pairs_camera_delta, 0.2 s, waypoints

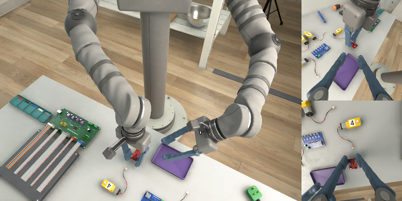R -58 198 721, -5 68 73, -85 -41 32, 27. L 55 158 689, -74 42 53, -1 -79 61, 42. Camera 724, -1 -61 -79

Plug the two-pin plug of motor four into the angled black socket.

R: position x=+5 y=-1 z=-1 rotation rx=-0.2 ry=-13.1 rz=-17.7 grip=-26 | L: position x=+0 y=+0 z=+0
